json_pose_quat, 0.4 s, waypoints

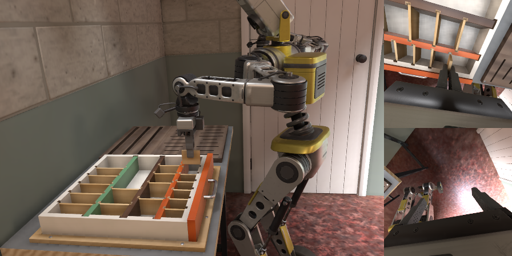R 270 -395 210, 0 0 -100, 0 -100 0, 110. L 128 466 87, 0 -1 -100, 43 -90 0, 5. Base. Camera -431 1212 455, 57 -77 -30, -82 -58 -6
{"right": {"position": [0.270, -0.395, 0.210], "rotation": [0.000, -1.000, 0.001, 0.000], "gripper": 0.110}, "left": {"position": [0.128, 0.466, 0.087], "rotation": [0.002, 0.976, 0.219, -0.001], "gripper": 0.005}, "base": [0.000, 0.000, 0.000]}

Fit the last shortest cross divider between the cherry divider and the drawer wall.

{"left": {"position": [0.128, 0.466, 0.056], "rotation": [-0.001, 0.976, 0.219, 0.002], "gripper": 0.000}}
